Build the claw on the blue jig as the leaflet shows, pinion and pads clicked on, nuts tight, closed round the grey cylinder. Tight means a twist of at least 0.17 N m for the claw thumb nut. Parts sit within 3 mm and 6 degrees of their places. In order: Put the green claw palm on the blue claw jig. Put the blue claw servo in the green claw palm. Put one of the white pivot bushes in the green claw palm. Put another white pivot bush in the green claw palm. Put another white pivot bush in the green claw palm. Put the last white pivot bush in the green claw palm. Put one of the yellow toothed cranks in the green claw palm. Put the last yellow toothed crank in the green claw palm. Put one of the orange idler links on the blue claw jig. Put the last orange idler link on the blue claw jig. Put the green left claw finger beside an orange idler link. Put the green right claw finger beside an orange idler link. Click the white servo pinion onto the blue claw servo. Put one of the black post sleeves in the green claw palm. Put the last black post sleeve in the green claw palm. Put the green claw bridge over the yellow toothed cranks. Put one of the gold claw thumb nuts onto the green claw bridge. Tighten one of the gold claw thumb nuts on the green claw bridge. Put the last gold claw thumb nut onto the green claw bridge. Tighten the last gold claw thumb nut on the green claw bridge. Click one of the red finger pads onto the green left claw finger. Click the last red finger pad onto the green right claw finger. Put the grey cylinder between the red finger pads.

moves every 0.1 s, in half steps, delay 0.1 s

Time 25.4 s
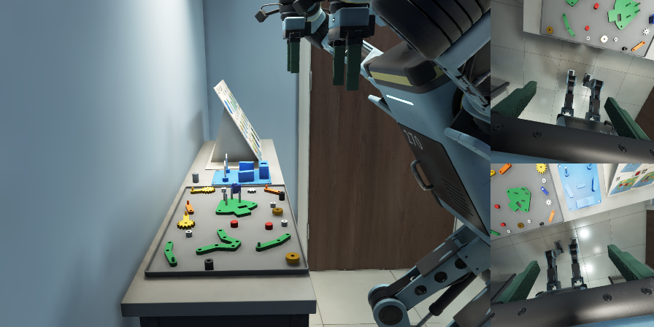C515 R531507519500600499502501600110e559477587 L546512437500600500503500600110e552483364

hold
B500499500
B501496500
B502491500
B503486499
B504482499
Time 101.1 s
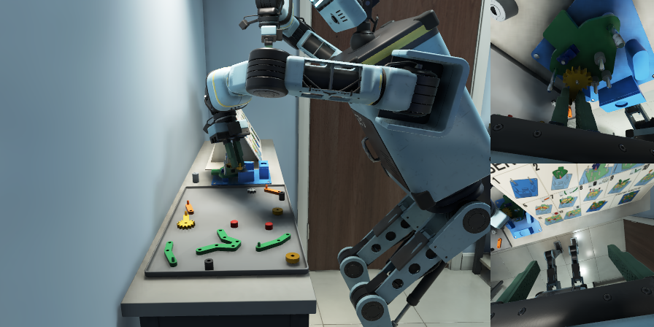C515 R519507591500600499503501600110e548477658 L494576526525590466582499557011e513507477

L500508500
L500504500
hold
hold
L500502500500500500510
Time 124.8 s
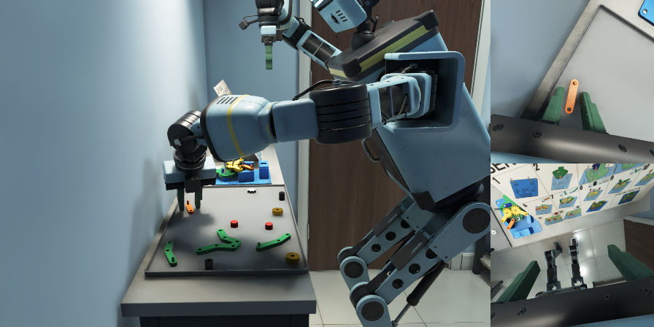C515 R518507591500600499504501600110e548477658 L466585473489591539595499530027e541521419

hold
hold
L500500500500500500473
hold
hold
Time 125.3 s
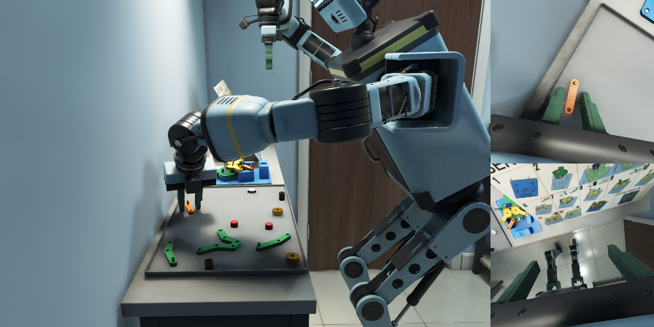C515 R519507591500600499503501600110e548477658 L466585473489592539595499531017e541521419

hold
hold
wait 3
L500488500500502500500
L501464501500504500500
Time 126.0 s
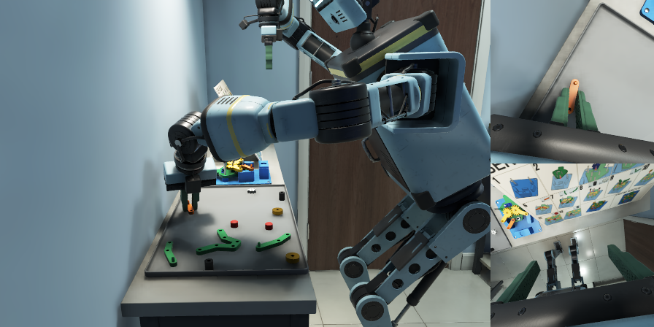C515 R519507591500600499503501600110e548477658 L466585473489592539595499530012e541520419

L506440511500510500500
L512420525500518500500
L523420549500526500500
L537442575500530500500e481472518
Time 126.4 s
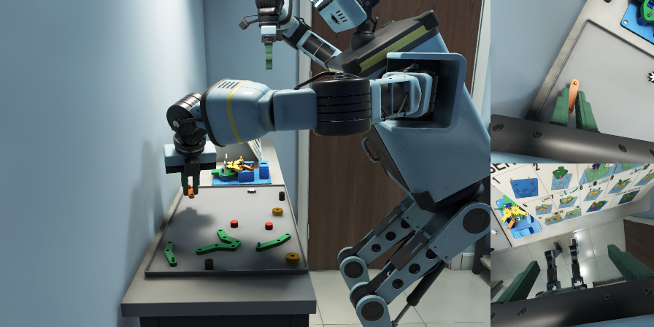C515 R519507591500600499503501600110e548477658 L467571476492591540598499521012e540516420

L545468593500534500500e474482525
L548486599500536500500e469492531
L548496601501536499500e469492534
L548500601501536499500
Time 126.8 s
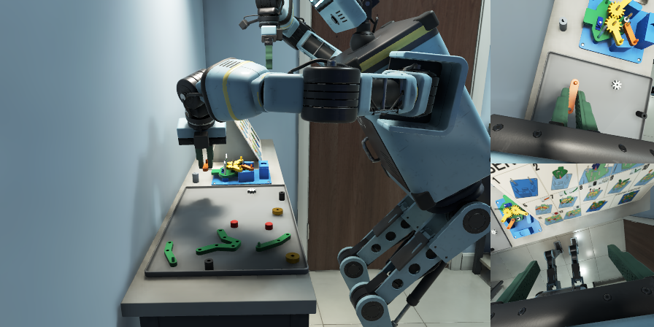C515 R519507591500600499503501600110e548477658 L477564497503592540600499495012e534512426

L549500600500538500500
L549502600500538500500
L548500601500536500500e460496558
L548500599500534500500e461496562
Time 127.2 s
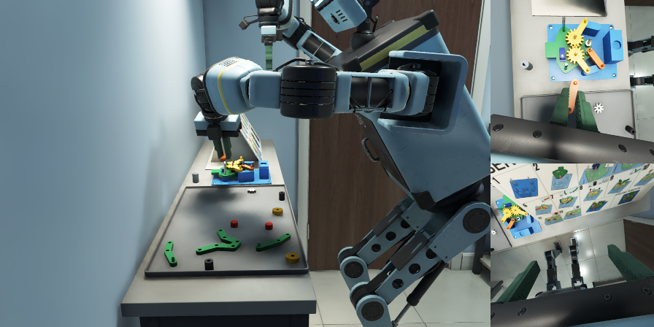C515 R519507591500600499504501600110e548477658 L488564519514591538594499467012e525512438

L546502597500530500500e464496565
L545508596501526499500e466502569
L537520578501522499500e474510558
L523528549501514501500e485512537
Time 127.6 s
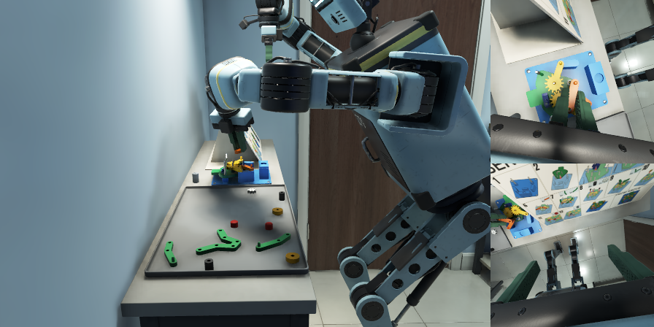C515 R519507591500600499503501600110e548478658 L498566540523591534585499447012e518513452

L511526524501508501500
hold
L501502501
hold
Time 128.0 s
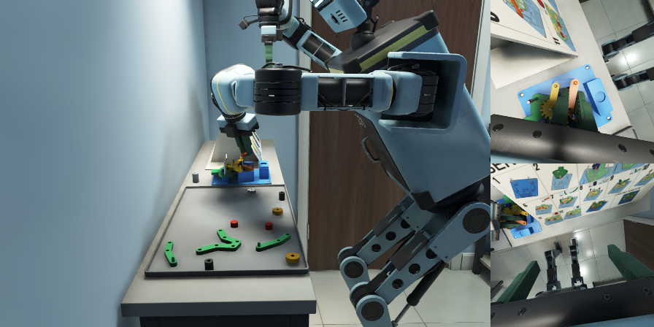C515 R519507591500600499503501600110e548477658 L500570544524591534582500442012e517514455

hold
L500502500
L500506500501500499500
L500510500
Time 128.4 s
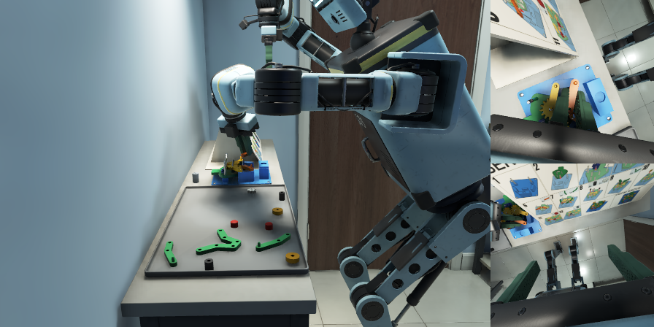C515 R519507591500600499503501600110e548477658 L500570544524591534582499443012e517515455

L500510500
L500510500
L500512500
L500512500
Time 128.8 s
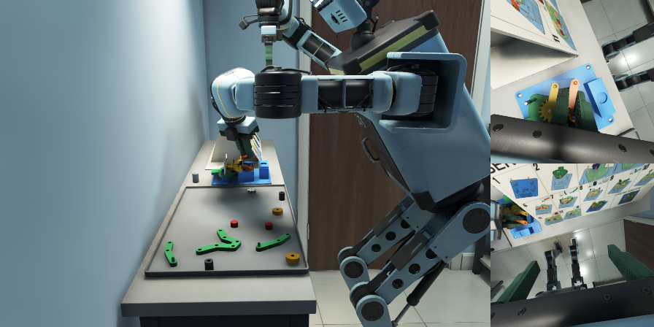C515 R519507591500600499504501600110e548477658 L500573544524591534582500443012e517516455

L500512500
L500512500
L500512500
L500510500
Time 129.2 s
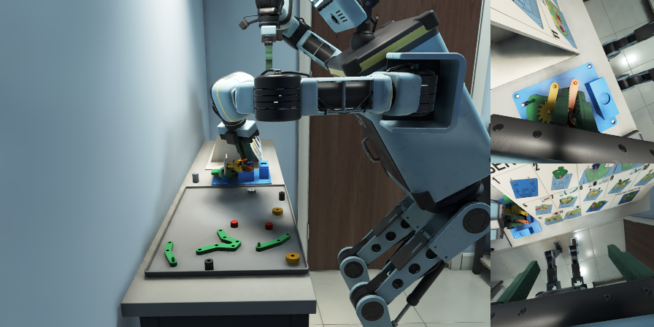C515 R519507591500600499504501600110e548477658 L500575545525591534582499443012e517518455

L500510500
L499508499
hold
L500502500
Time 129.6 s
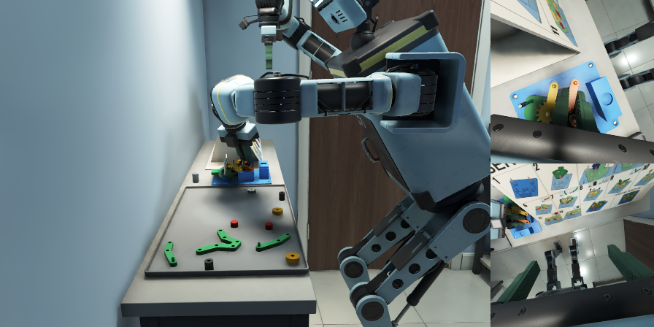C515 R519507591500600499504501600110e548477658 L500577544525591534582499443012e517519455

hold
hold
L500500500500500497510
L500500500500500497507
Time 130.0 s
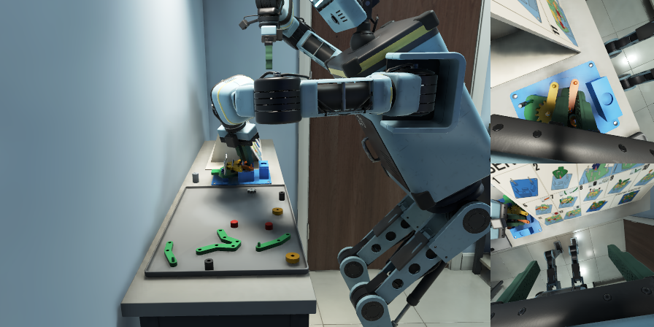C515 R519507591500600499503501600110e548477658 L500577544525591534582499443013e517519455

L500500500500500500500
hold
L500488500
L500464500
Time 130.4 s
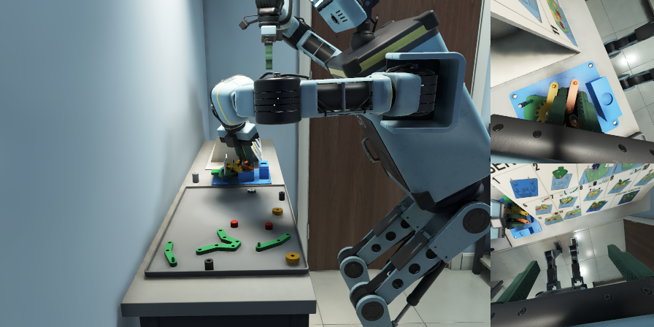C515 R519507591500600499503501600110e548477658 L500576544525591534582499443019e517518455

L493454475499492501500e510472474
L482462431497478503500e526468440
L473478399494466503500e540478415
L468490384492460503500e547486413
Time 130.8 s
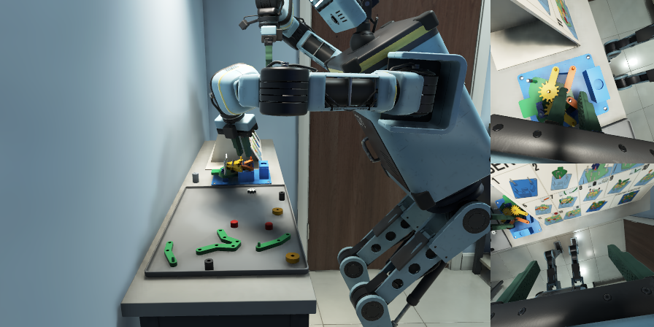C515 R519507591499600499503501600110e548477658 L497568532518592535590499456019e522513443

L468500378490456502500e555488414
L467502377489452503500e558488420
Re503496500 L468500378487448502500e557492433
L468500378487446499500e554496441
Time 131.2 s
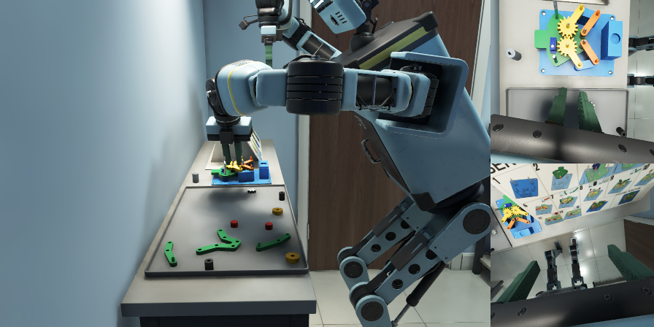C515 R519507591500600499504501600110e548478658 L490568505504595531600499491019e535511426

L467500377487444499500e553496448
L468504375486442498500e548500457
L470502377487442496500e542500466
L471502375487442496500e537500472
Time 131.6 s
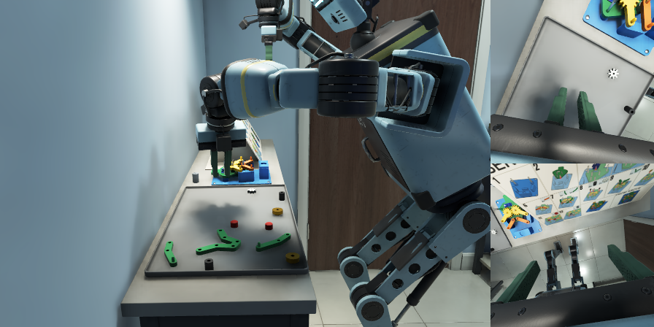C515 R519507591500600499503501600110e548477658 L483568478494598521594498534019e545510416

L471500375488440495500e532500477
L471500375488440492500e522500485
L471502375488442492500e514500491
L472500377490446491500e507500495
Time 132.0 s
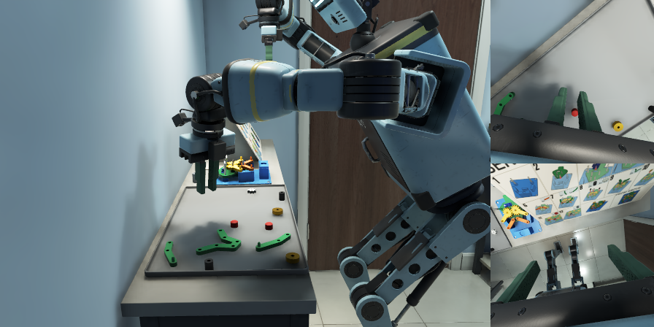C515 R519507591500600499503501600110e548477658 L476569450492599509570499572019e551511412

L475500376493448490500e500500500
L474500378493450490500e492500506
L474506381494454492500e481502512
L474518384495458493500e471506517
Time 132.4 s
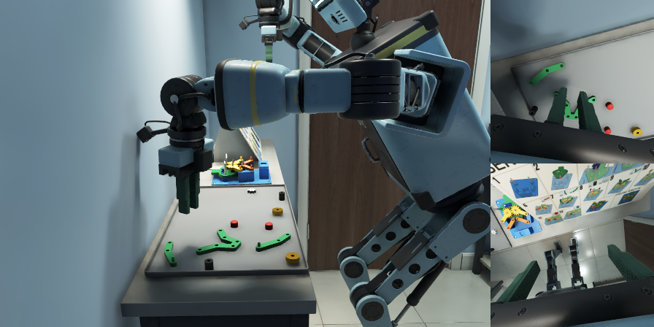C515 R519507591500600499504501600110e548477658 L471569423497600503538499593019e549511413

L479534405495466493500e468514523
L488550442497476494500e472520518
L492546476497486497500e484518512
L495522493e492504506
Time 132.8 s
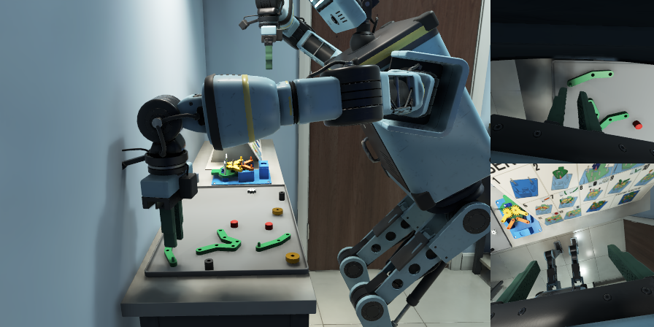C515 R518507591500600499504501600110e548477658 L468578408502600500518499598019e544514417

L499504499e499498501
hold
L499502501500500500500
hold
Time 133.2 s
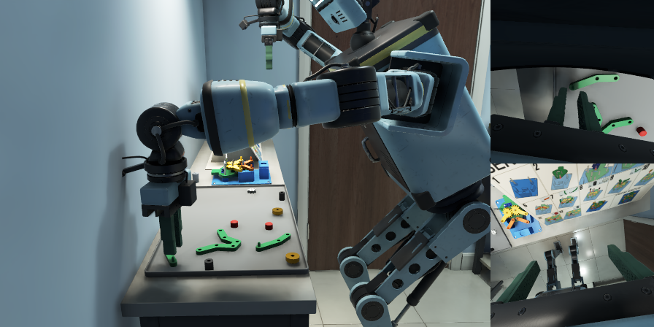C515 R519507591500600499503501600110e548477658 L468578408502600500518500598019e544514417

hold
L500512500
L499524501
L499528501
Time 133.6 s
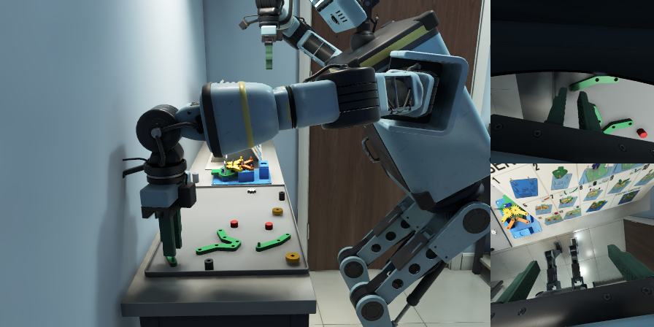C515 R519507591500600499503501600110e548477658 L468581408502600500518500598019e543515418

L499522501
L500512500
L500504500500500500481
hold
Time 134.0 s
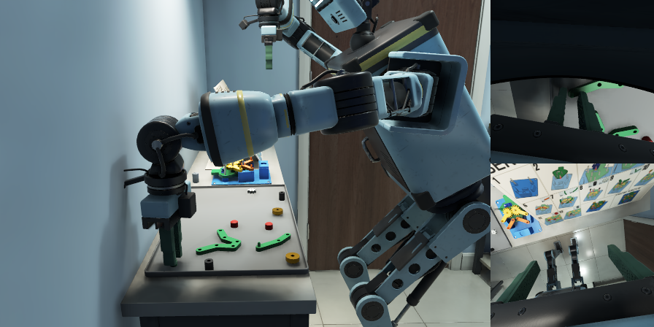C515 R519507591500600499503501600110e548477658 L468584408502600500518500598018e543517418

hold
hold
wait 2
L503498500
L515486492
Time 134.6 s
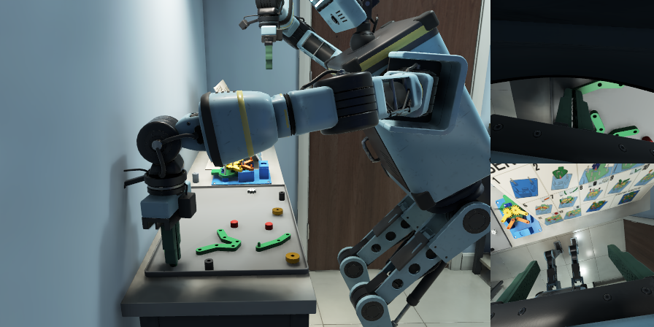C515 R519507591500600499503501600110e548477658 L468584409502600500518500598004e543517418

L526478486
L529494486
L524516489
L512520492
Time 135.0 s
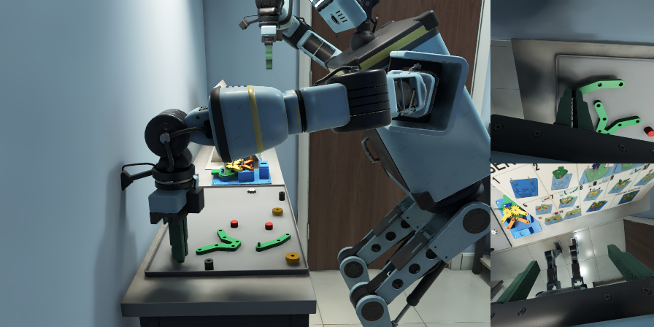C515 R519507591499600499503501600110e548477658 L473582406501600500518500598004e549516413

L504508496500500500515
hold
hold
hold
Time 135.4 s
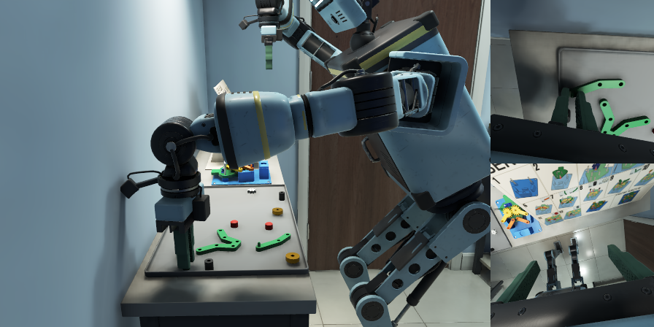C515 R519507591500600499503501600110e548477658 L474584405501600500518500598019e549516413

L499496501
L499478501
L499462501500504500508
L499468504500528500500
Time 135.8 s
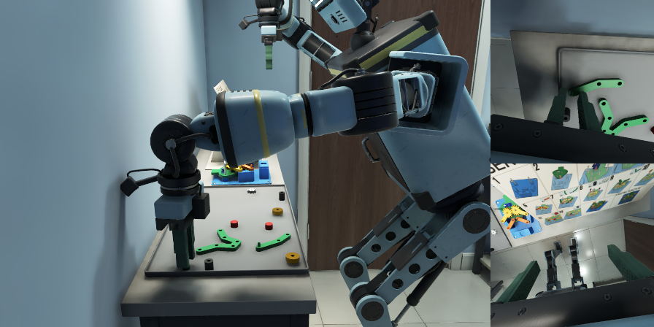C515 R518507591500600499503501600110e548477658 L474581405501600500518500598020e549515413

L498482509500554500500
L496492510500564500500e499494501
L496498510500566500500e494490503
L495500512500566500500
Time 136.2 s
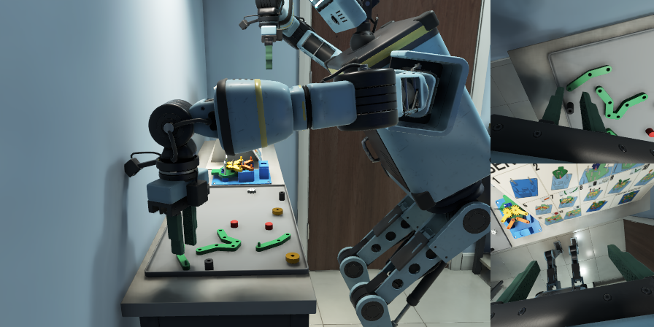C515 R519507591500600499503501600110e548477658 L473577407501600500555500584027e549514413

L495502512500564500500
L496506510500560500500
L495508509500552500500
L497506506500532500500
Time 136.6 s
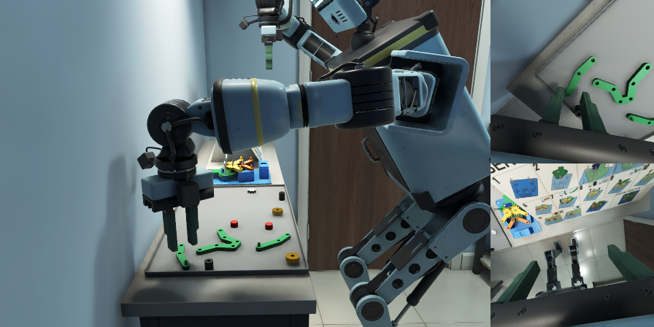C515 R519507591500600499503501600110e548477658 L472578409501600500587499550027e548515414

hold
hold
hold
hold
L500516500
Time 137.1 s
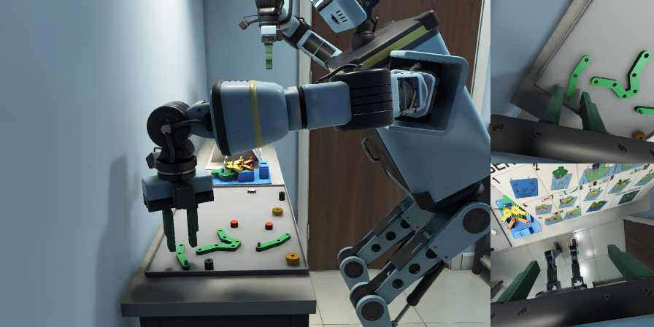C515 R519507591500600499503501600110e548477658 L472578410501600500591499542027e548515414

L500534500
L500538500501502499500
L497530500
L500516500
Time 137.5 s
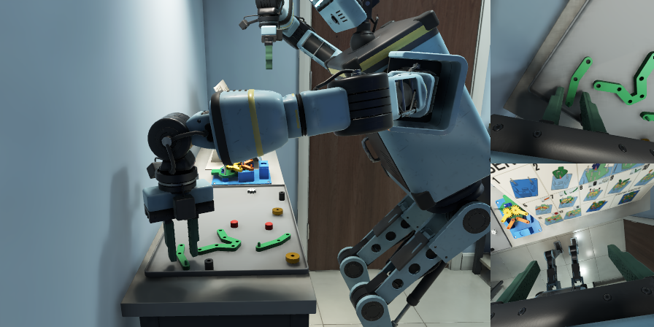C515 R519507591500600499503501600110e548477658 L472585410502600500591498541027e547518415

L500504500499500501473
L500500500
hold
hold
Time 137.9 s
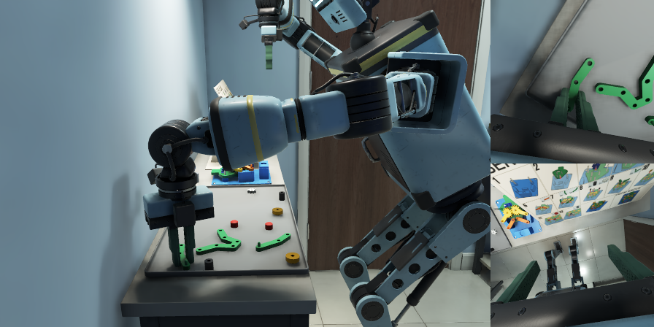C515 R519507591500600499503501600110e548477658 L472586410501600500591499541012e547518414

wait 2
L500496500500498500500
L501474501500494500500
L500448506500490500500e508476497
L507424522500482500500e508466494
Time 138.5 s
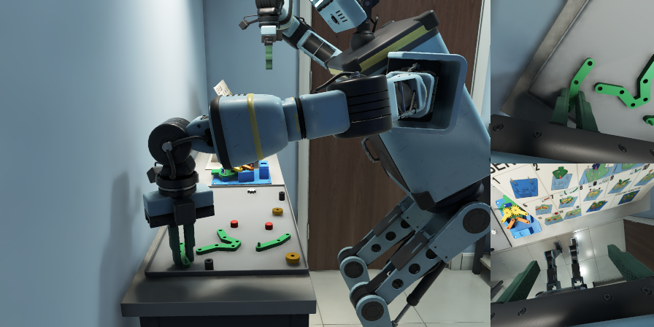C515 R518507591500600499504501600110e548477658 L472582410501600500590499544012e548515414

L513414545501472499500e517466494
L521430574501466499500e518472492
L529458598501462499500
L533482609501458499500
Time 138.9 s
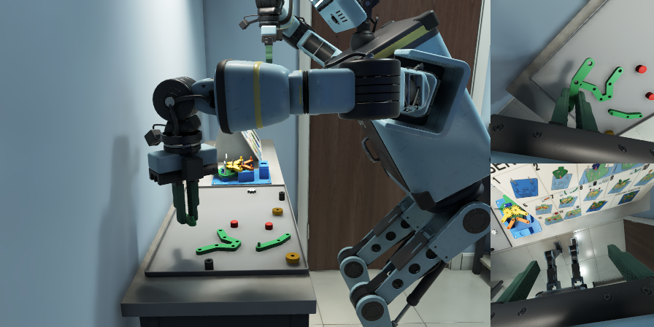C515 R519507591500600499503501600110e548477658 L475567423501600500578499562012e552510412

L533494612501454499500
L534502613501452499500
L534502616501450499500e488486510
L534502616501450499500
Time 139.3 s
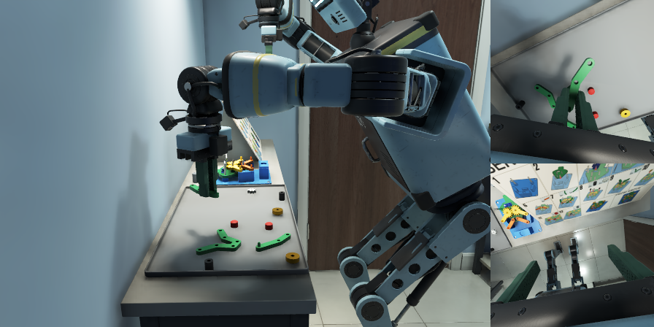C515 R519507591500600499503501600110e548477658 L483565447501600500552500585012e551508413

L534500616501450499500
L534502616501448499500
L534502613500448500500e460484534
L534500613500448500500e456478541
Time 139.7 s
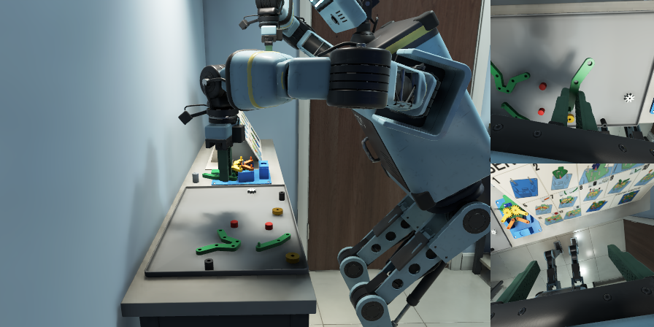C515 R519507591500600499503501600110e548477658 L490565472501600500516500599012e544505419

L533498615503450500500e454480547
L534500613501452499500e450480557
L534500613500452500500e449478564
L534500613500454500500e448480574
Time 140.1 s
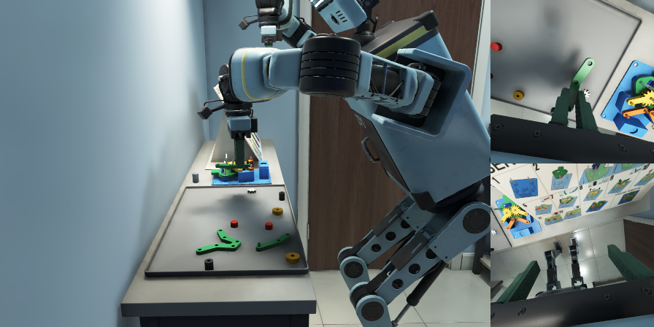C515 R519507591500600499504501600110e548477658 L498565497501600500479501598012e533500431

L533500615503458500500e451484577
L533506609503462500500e455484584
L531510602501468501500
L523522576500476500500
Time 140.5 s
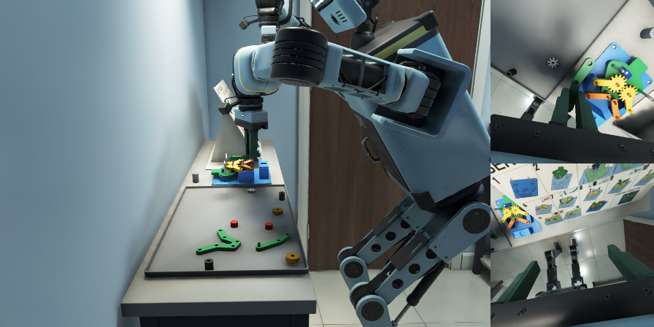C515 R519507591500600499503501600110e548477658 L505566521501600500450500587012e522497449

L513530545501484499500
L505522518
L502508504501498501500
hold
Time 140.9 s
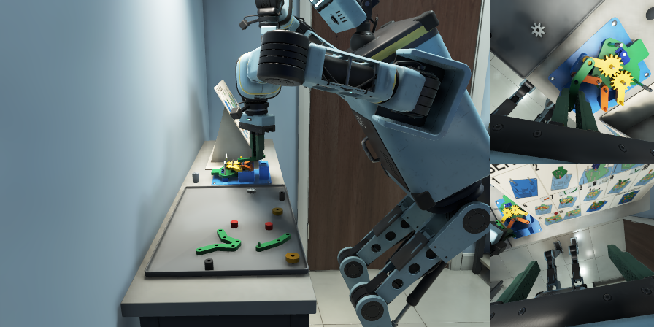C515 R518507591500600499503501600110e548477658 L508570530501600501442500582012e520499455

hold
hold
L500502500499498499500
L500506500
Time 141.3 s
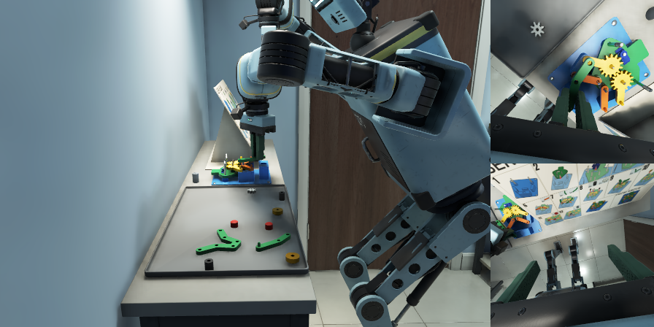C515 R519507591500600499503501600110e548477658 L508570530501600500442500581012e520499455

L500510500499498501500
L500512500
L500510500
L500510500
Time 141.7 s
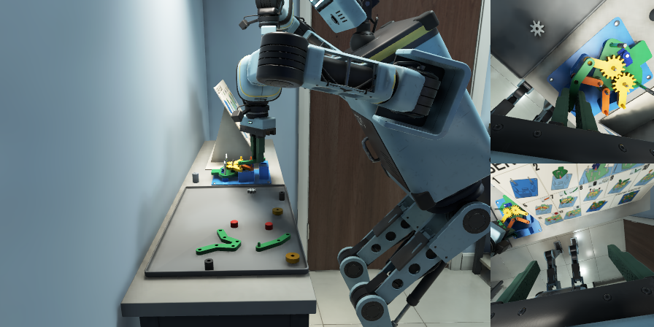C515 R519507591500600499503501600110e548477658 L508573530500600500441500581012e519500455

L500510500
L500510500
L500510500
L500510500
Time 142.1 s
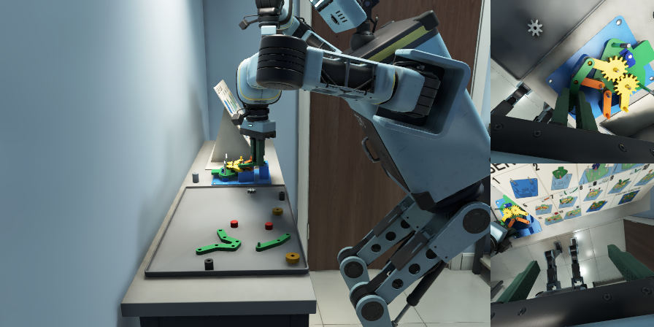C515 R519507591500600499503501600110e548477658 L508575530500600500441500581012e519501456

hold
hold
hold
L500500500500500500510
hold
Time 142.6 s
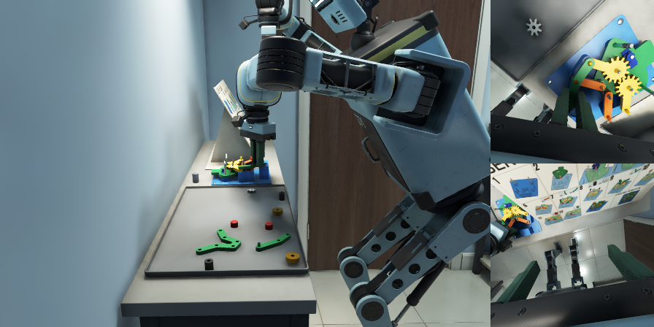C515 R519507591500600499503501600110e548477658 L508576530500600500441500581012e519501456

hold
hold
L500492500
L500478500
